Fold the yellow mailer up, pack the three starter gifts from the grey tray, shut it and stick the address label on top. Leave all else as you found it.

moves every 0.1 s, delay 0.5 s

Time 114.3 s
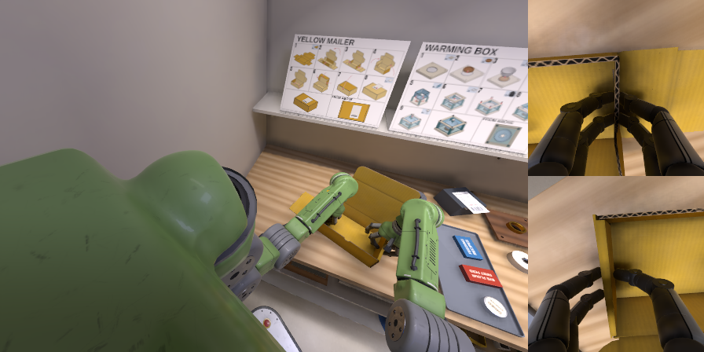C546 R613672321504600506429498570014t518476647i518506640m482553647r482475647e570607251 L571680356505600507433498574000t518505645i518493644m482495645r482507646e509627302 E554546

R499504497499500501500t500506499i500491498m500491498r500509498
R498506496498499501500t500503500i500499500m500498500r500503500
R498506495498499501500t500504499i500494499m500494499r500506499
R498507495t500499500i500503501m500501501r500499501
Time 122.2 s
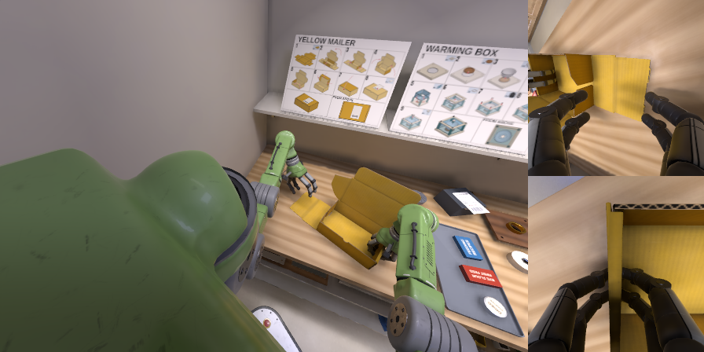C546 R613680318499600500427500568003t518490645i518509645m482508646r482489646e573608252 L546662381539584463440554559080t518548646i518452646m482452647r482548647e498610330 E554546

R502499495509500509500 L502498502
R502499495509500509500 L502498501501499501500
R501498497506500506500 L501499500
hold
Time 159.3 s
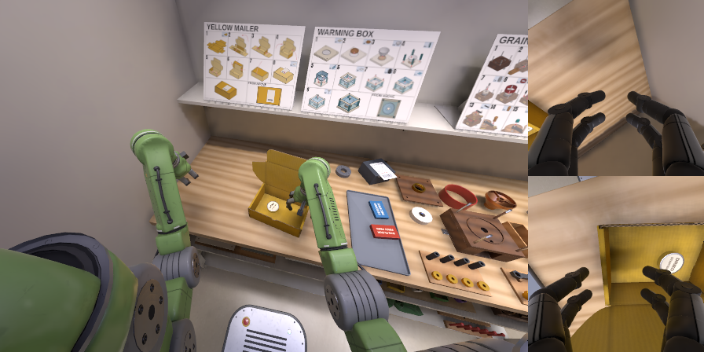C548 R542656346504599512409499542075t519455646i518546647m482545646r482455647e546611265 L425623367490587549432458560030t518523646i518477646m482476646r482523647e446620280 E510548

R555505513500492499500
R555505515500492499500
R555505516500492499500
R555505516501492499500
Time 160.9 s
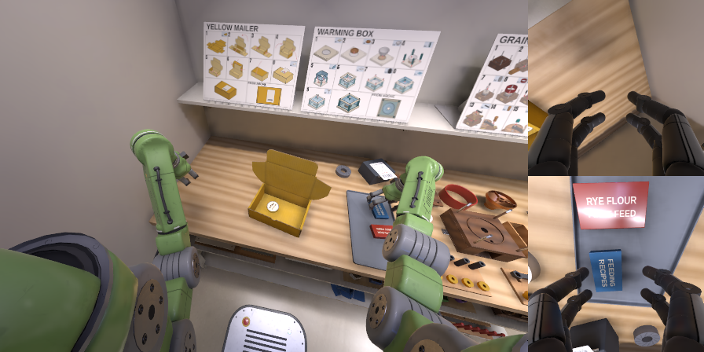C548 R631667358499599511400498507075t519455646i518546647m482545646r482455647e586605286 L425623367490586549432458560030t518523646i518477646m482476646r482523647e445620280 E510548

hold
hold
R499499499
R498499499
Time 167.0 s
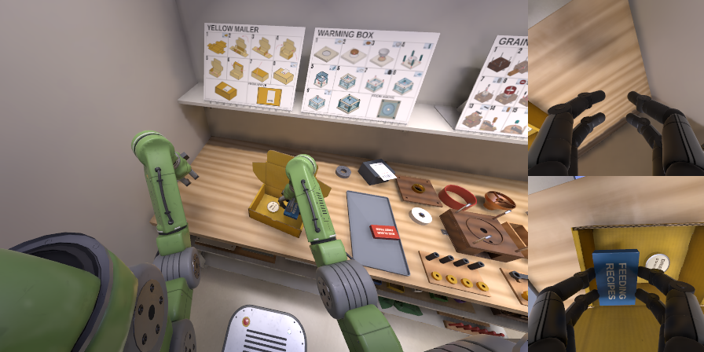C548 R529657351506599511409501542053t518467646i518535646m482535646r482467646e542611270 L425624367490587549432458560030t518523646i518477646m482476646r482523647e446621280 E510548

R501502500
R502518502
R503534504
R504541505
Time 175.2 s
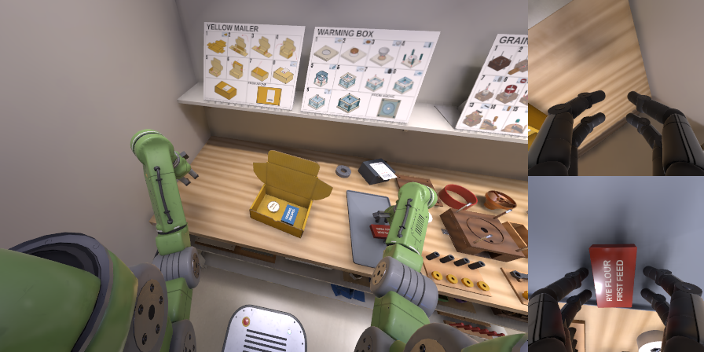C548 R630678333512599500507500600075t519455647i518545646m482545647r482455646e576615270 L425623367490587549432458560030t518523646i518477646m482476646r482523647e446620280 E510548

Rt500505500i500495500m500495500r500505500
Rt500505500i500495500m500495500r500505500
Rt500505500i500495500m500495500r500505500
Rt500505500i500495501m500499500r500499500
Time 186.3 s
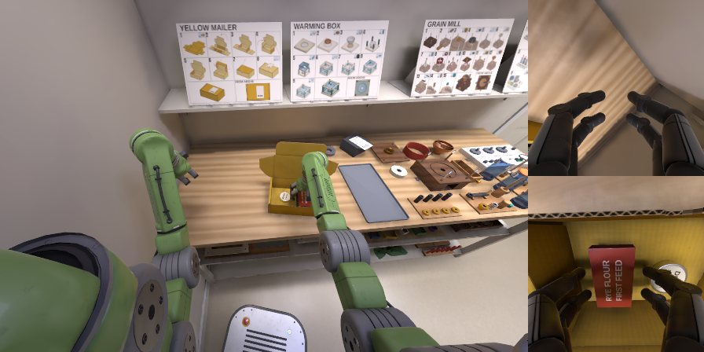C548 R547672374501599512400500509080t519450646i518546646m482546647r482454646e548612289 L425622367490587549432458560030t518523646i518477646m482476646r482523647e446619280 E510548

hold
hold
R512489497499488499500t500505500i500494500m500494500r500506500 L521499502496506502500
R524478496498476498500t500510500i500488500m500489500r500511500 L542499505491512504500
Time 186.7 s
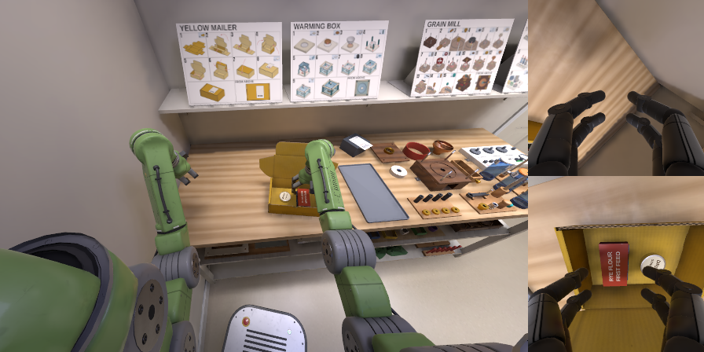C548 R547656372501599513400500509076t519454647i518546646m482546647r482454646e548607287 L425622367490587549432458560030t518523646i518477646m482476646r482523647e446619280 E510548

R530474497498471498500t500511500i500488500m500488500r500512500 L552499507489514505500
R530475498497471497500t500512500i500488500m500488500r500512500 L552499507490514505500
R529474498497471497500t500512500i500488500m500488500r500512500 L552500507490515504500
R528473497498472498500t500505500i500496500m500496500r500504500 L551500507490515503500
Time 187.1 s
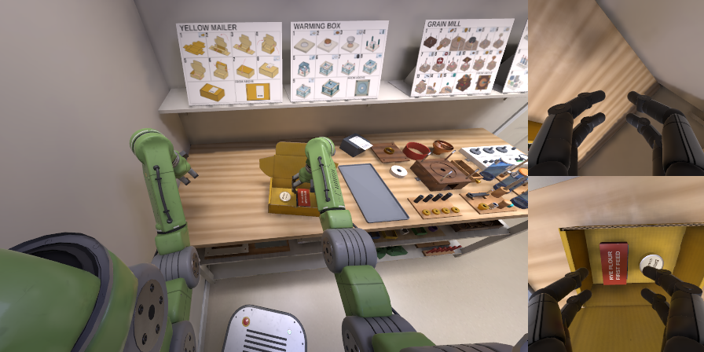C548 R546655371501599512400500509076t519454647i518546646m482546647r482454646e548606287 L425623367490587549432458560030t518523646i518477646m482476646r482523647e446619280 E510548

R527473496498472498500t500509498i500486497m500486497r500514497 L550500507490515502500
R528474496498471498500t500503500i500498500m500498500r500502500 L550499506490516502500
R528474497498471498500t500505499i500494499m500494499r500506499e508492506 L549499507491516501500e518473518
R528474498498471498500t500515495i500481493m500480493r500520493e508498507 L549499507491516501500e519471518
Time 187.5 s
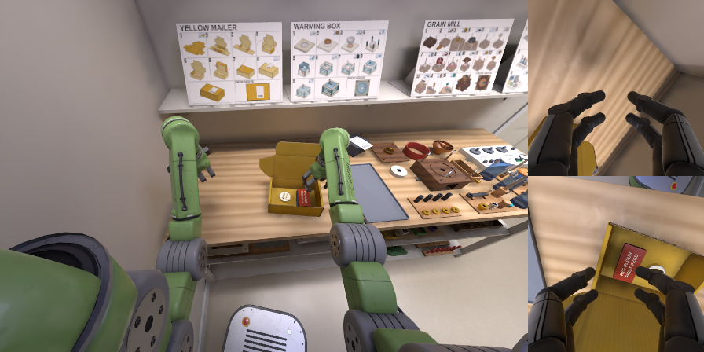C548 R557646371501600510405503470053t519465647i518534646m482534647r482466647e553602289 L444623370492592538447464577030t518523646i518477646m482476646r482523647e452613285 E510548

R525475501497471498500t500503500i500497500m500496500r500504500 L549499508491516500500
R520478507497472499500t500497501i500505502m500505502r500495502 L546499511491516499500
R512481518498472499500t500492503 L535495522491516499500
R504485528498473499500m500507502r500493502e504491517 L524491532492515499500e515463542
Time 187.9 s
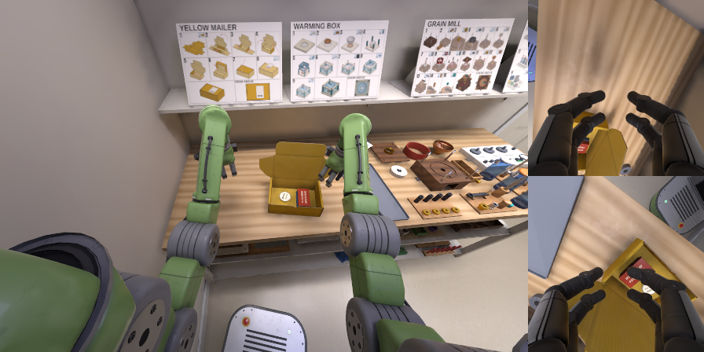C548 R569635369500600507426505433031t519476646i518522645m482523645r482477645e559596292 L466623372495597525468475591030t518523646i518477646m482476646r482523647e460604292 E510548

R498489536499480499500 L515490540495511498500
R496494539499488500500 L510493542497506498500
R496495525500494500500 L504495529500503499500
R497497507
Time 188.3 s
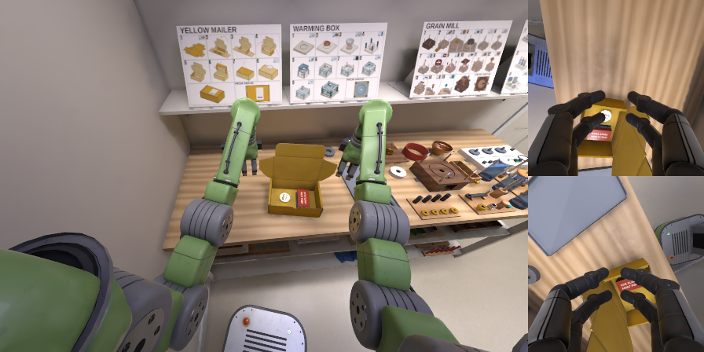C548 R580626371500600504460503408020t519481645i518517644m482517645r482484645e564592298 L487625376498599511491489599030t518523646i518477646m482476646r482523647e468594301 E510548

R498498497
hold
Re498481495
Re498479495 L499501500
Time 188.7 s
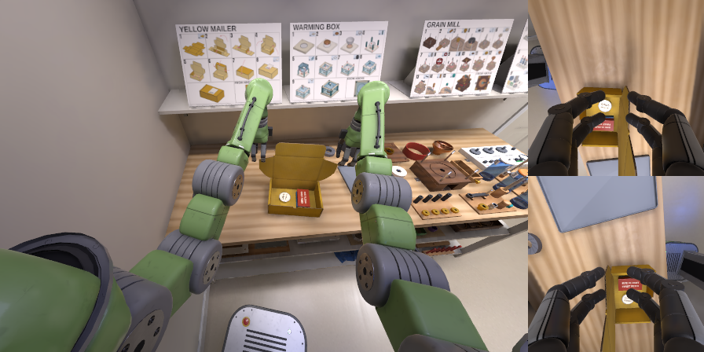C548 R581622385499600500490500400031t519477646i518523646m482523647r482477647e566582312 L496621391499600500508500600030t518523646i518477646m482476646r482523647e474578319 E510548

Re498479495
R498501499
hold
hold
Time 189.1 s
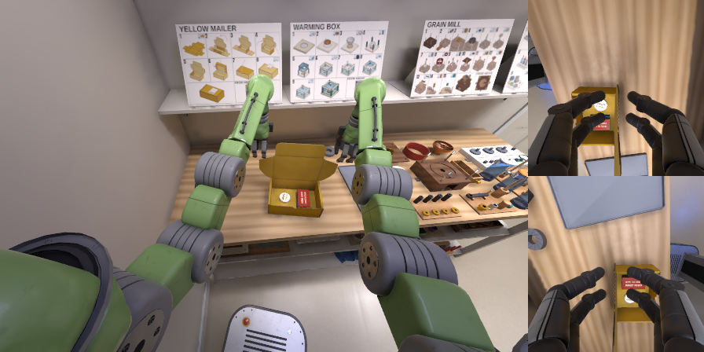C548 R580621387500600501492501400031t519477646i518523646m482523647r482477647e566580313 L496621394500600502509498600030t518523646i518477646m482476646r482523647e474577321 E510548

Re498479495
Re498479495
hold
hold
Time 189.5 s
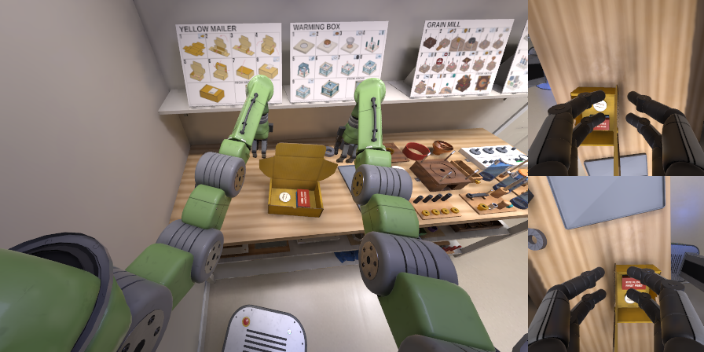C548 R580622387500600501492501400031t519477646i518523646m482523647r482477647e566580313 L496621394500600502509498600030t518523646i518477646m482476646r482523647e474578321 E510548

R492508498t500505500i500496500m500495500r500505500 L507508498t500495500i500504500m500505500r500495499
R485517498 L514517497499500500500
R486522498i500496500 L512522497i500504500r500496500
R492522498t500502499i500497499m500496499r500504499 L506522498t500495499i500508498m500508498r500491498
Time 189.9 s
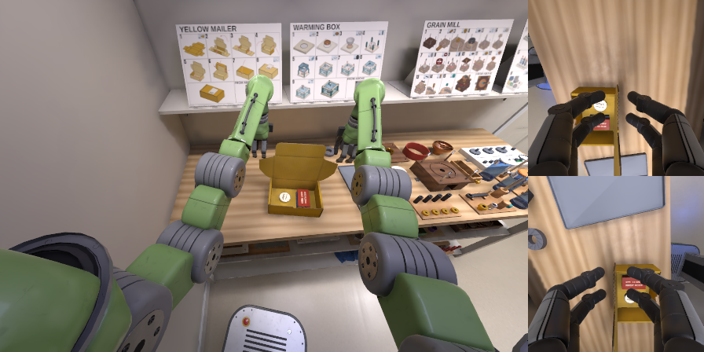C548 R580621387500600501492501400031t519477646i518523646m482523647r482477647e566580313 L496621394500600502509498600030t518523646i518477646m482476646r482523647e474578321 E510548

R496522498t500506498i500491498m500490497r500510497 L503523498t500499500i500501500m500501500r500499500
R496520498t500500501i500499500m500500501r500500501 L502521498t500501500
R497512498t500498501i500501501m500502501r500498501 L501511498
L500504498
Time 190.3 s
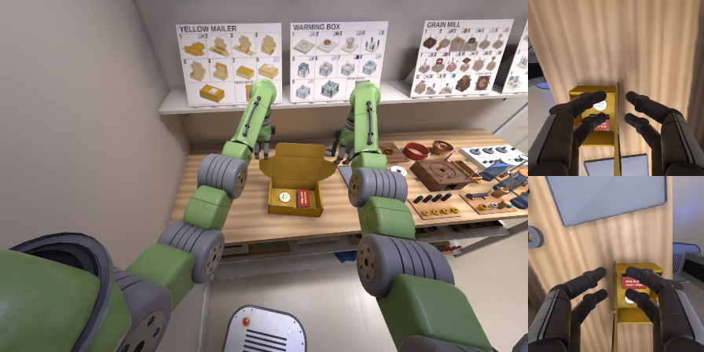C548 R577625387500600501492501400025t519481646i518521646m482520647r482480647e564583313 L499625394500600501509499600024t518520646i518479646m482479646r482520646e476579321 E510548

hold
Rm500501500r500499500
hold
hold
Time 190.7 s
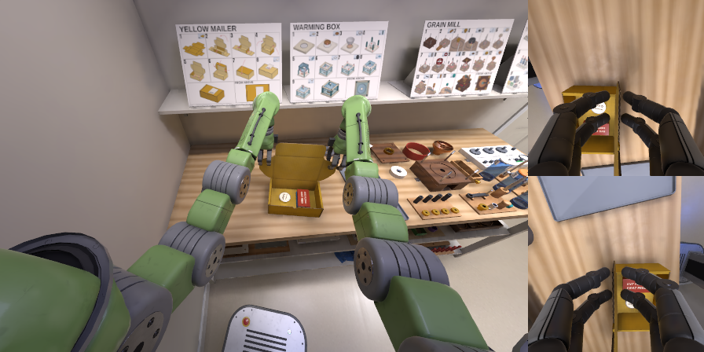C548 R574636388500600501492501400016t519484646i518516645m482515646r482485646e563590312 L501635394500600501508499600019t518518646i518482646m482483646r482517646e477586321 E510548

R499498497 L499498498
R499497496
hold
hold
hold
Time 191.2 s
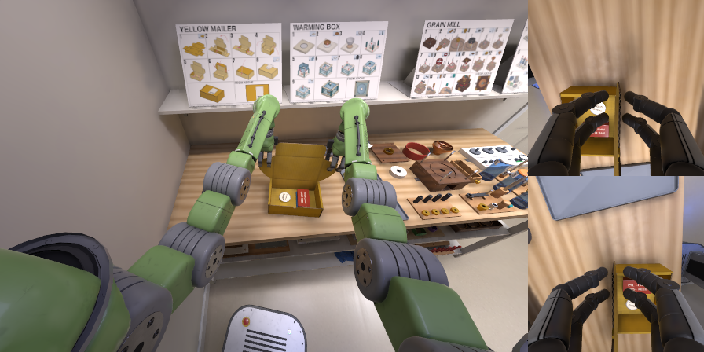C548 R574636388500600501492501400021t519481647i518518646m482518647r482482647e563590312 L501636394500600501509499600021t518519646i518482646m482482646r482518646e477586321 E510548

R500499498t500503500i500498500m500497500r500503500 Lt500498500i500502500m500502500r500498500
Rt500505500i500496500m500495500r500505500 Lt500496500i500504500m500504500r500496500
Rt500505500m500495500r500505500 Lt500496500
Rt500505500i500496500m500494500r500505500 Lt500496500i500504500m500504500r500496500
Rt500505500i500496500m500494500r500505500 Lt500496500i500504500m500504500r500496500
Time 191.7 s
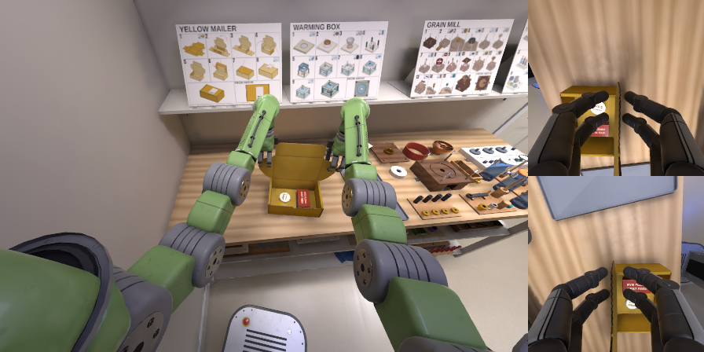C548 R574636387500600501492501400021t519481647i518518646m482518647r482482647e562590312 L501635394500600501508499600021t518519646i518482646m482482646r482518646e477586321 E510548

Rt500505500i500496500m500494500r500505500 Lt500496500i500504500m500504500r500496500
Rt500505500i500495500m500494500r500506500 Lt500496500i500504500m500504500r500496500
Rt500505500i500495500m500495500r500506500 Lt500496500i500504500m500504500r500496500
Rt500505500i500495500m500499500r500501500 Lt500496500i500504500m500504500r500496500
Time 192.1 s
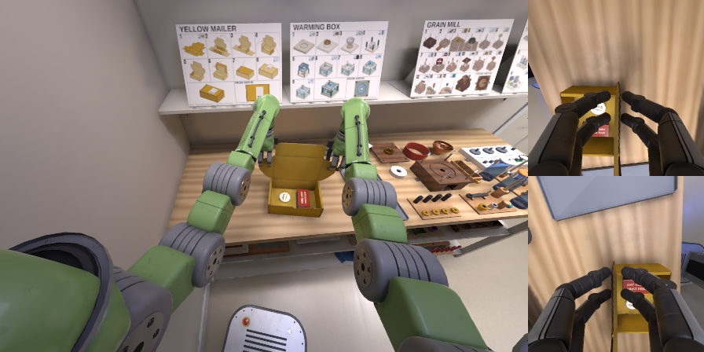C548 R575636388500600501492501400013t519486647i518515646m482514647r482486647e563590312 L501635394500600501509499600014t518515646i518485646m482485646r482514646e477586321 E510548

Rt500501500i500499500m500497499r500503499 Lt500496500i500504500m500505500r500496500
Rt500504497i500494497m500491496r500508496 Lt500501500i500505500m500505500r500501500
Rt500505497i500493496m500490495r500509496 Lt500498499i500504498m500504498r500496498
Rm500491496 Lt500495498i500506497m500506497r500493497
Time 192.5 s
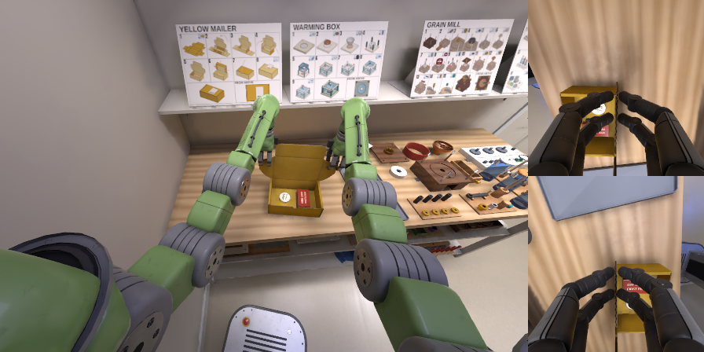C548 R575636388500600501492501400003t519492647i518510646m482508647r482491647e563590312 L501635394500600501509499600005t518510646i518489646m482490646r482510646e477586321 E510548

Ri500494498 Li500504497
Lt500495498
Li500505498
hold
R499499497500502500500 L499499497500498500500
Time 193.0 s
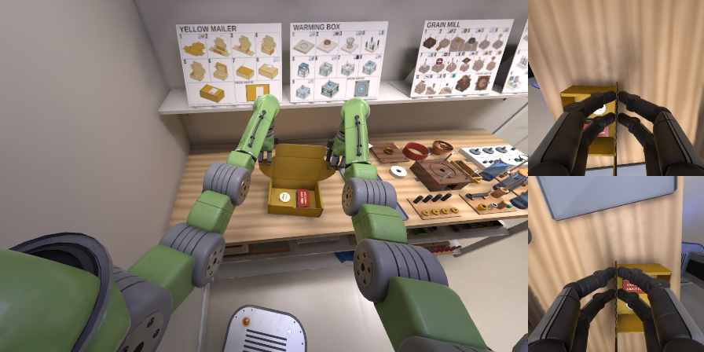C548 R575636388500600501492501400000t519493647i518508646m482507647r482492647e563590312 L501635394500600501509499600000t518509647i518493647m482493647r482509647e477586321 E510548

R498499493500511500500 L499499493501489499500
R497499489501521500500 L500499489501480499500
R496499487502526500500 L500500487502475499500
R496499486502527500500 L501500487502473499500
R495500486503527501500 L502500486502473499500
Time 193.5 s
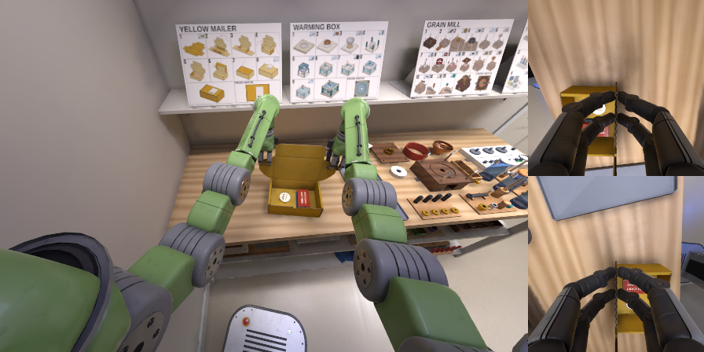C548 R575636387500600501492501400000t519493647i518508646m482507647r482492647e563590312 L501635394500600501509499600000t518507646i518492646m482493646r482508646e477586321 E510548

R494500487503526501500 L503501486503474499500
R493500487504526502500 L504501486504474498500
R492501487505526502500 L505501486504474497500
R491502487505526502500 L505502486505474497500
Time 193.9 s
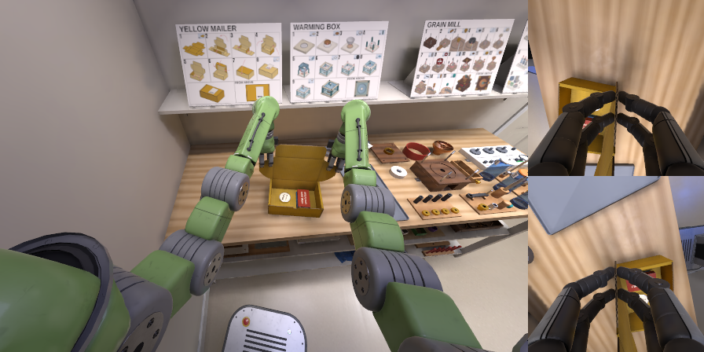C548 R574636384500600503467502406000t519493647i518508646m482508647r482493647e562594309 L501635391501600503484497599000t518508647i518493646m482492647r482507646e476588317 E510548

R491503487506526503500 L506503486506474496500
R491503488507525504500e496520483 L507504486506475495500e500506490
R491504488508525504500e498511492 L507505486507475494500e499517481
R490505489508525505500e495520480 L507506486508475494500e499513489
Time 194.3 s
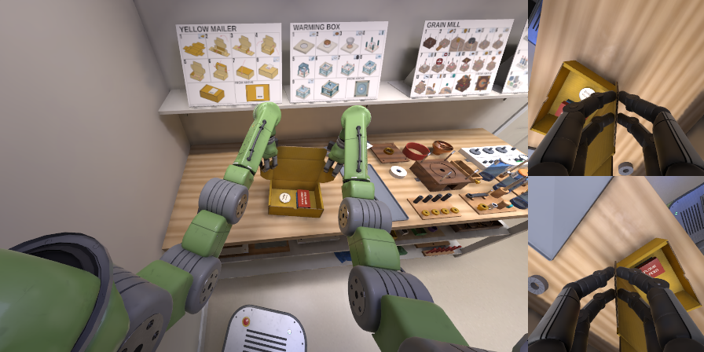C548 R572636380501600508433506426000t519492647i518507646m482508647r482493647e560600302 L502636386501600508447493585000t518508647i518493646m482492647r482507646e475591310 E510548

R490506488510524505500i500496498r500506497e497512489 L507507486508476494500e498518478
R491506489510524506500 L508508487509476493500
R491507489511523506500 L508509488510478492500
R492510488514517505500 L506511487512483492500
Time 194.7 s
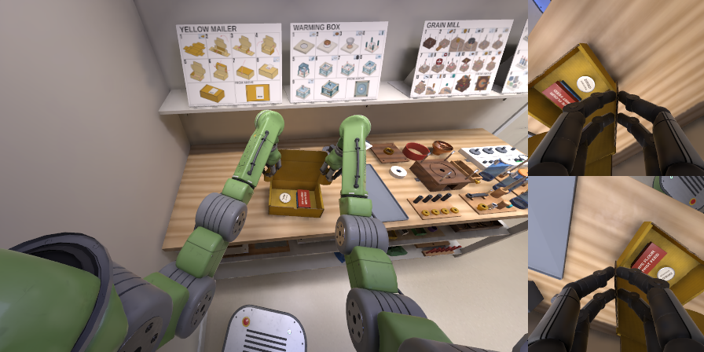C548 R569637375501599517410509457000t519492647i518507646m482508647r482493647e558607295 L505637381501599517419491558000t518508647i518493646m482492647r482508646e475595302 E510548

R494513487516511504500 L503514485515489494500i500503499m500506497
R496516485518506502500 L501518484518494496500
R498518484520502499500 L499520484520498497500
R499519485521500498500 L498522485521500498500
